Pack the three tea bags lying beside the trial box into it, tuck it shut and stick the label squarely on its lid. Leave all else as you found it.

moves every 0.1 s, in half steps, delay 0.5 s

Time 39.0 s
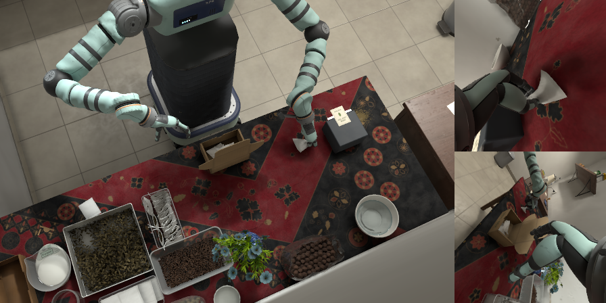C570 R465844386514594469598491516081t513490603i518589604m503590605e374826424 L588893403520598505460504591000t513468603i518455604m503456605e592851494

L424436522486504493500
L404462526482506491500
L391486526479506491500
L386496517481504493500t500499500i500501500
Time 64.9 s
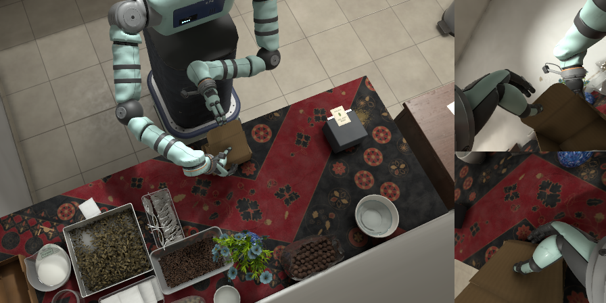C570 R515874378550543575528574438057t513505605i518574605m504574605e428845409 L504850402538550422479587545027t513481604i517441605m503441605e549867476

L508512494492502496500i500506500m500504501
L503510495490500495500t500497501i500506500m500504501
L500506497488500495500t499497500i500506500m500505500
L500504500488500495500t499496500i500506500m500506500
L501502502488500495500t500495500i500506500m500506500
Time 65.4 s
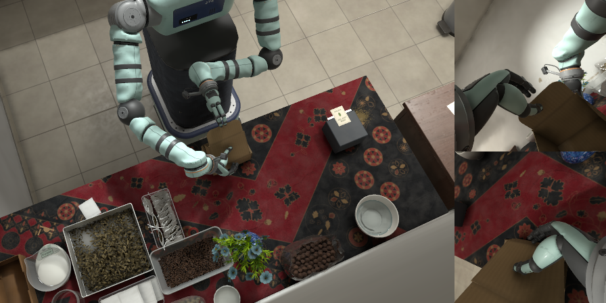C570 R515874379549542577528576441056t513505605i518574605m504574605e431844408 L504850401536549421480587544025t513480604i518443605m503442605e551866477

L503500503488500495500i500501500m500506500
L503500503486500493500t500495500i500500499m500506499
L500500503485500494500t500495500m500505500
L500500503484500493500t500497499i499505499m500501499
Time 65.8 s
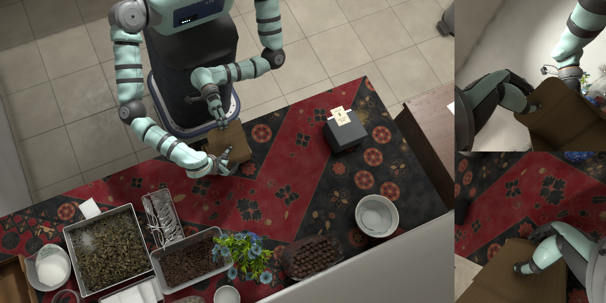C570 R516874380547541578528577442056t513505604i518574605m504574605e431844408 L505853399537541416484591537013t513475605i518450606m503448606e553865477

L500504506477500491500t501490496i499510497m501503498e500496494
L499510508470500486500t502484493i499514495m501506496
L498512510467500486500t502482492i499513494
L496512508467500486500t502482492
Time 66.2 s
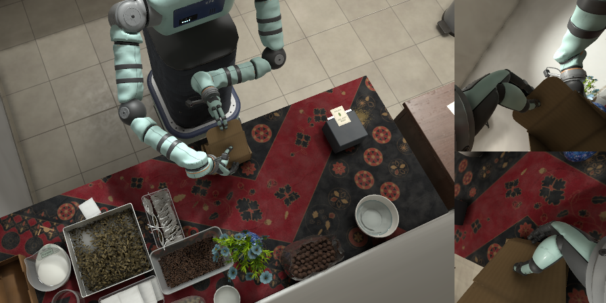C570 R516874380547541578528577442056t513505604i518574605m504574605e431844408 L506854399539530413488595528003t513470605i518454606m503455605e554865477

Rt500500501m499499500 L498514507466500484500i498512495
Rt499500501 L500514506467500486500
L498514504471500488500m500505497
L500514503477500488500
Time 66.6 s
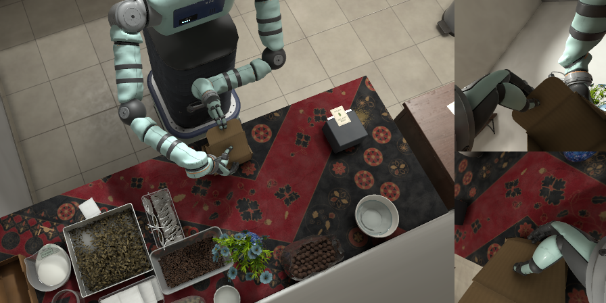C570 R516874380547541578528577442056t513505604i518574605m504574605e431844408 L505855399540512409495599511000t513468604i518456605m504457605e553865476

L501512504486500493500
Rt499503500i500498500m500498500 L501512504
Rt500506500i500496500 L500512503
L501512502501500502500
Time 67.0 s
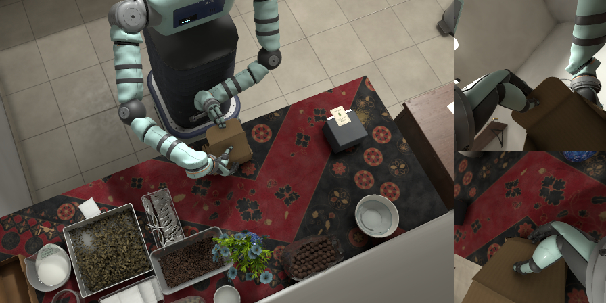C570 R516874379547541578528577442056t514505605i518574605m503574605e431844408 L505858401540484410506599485000t512468604i515457605m504457605e549867477

Rt500497500i500502500m501500500 L501514502505500503500
L503514500511500504500
L503512500516500507500e508498501
Rm500499500 L503510500518500509500
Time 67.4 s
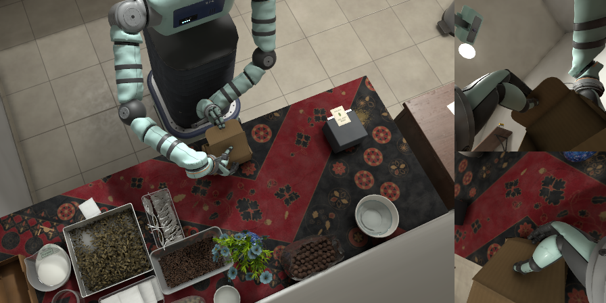C570 R516874379547541578528577442055t513506605i518573605m503574605e431844408 L504861401539472412511596474000t511467603i514457605m503457604e544868478

L503506500512500505500
Rm499499500 L503500500504500502500
hold
hold
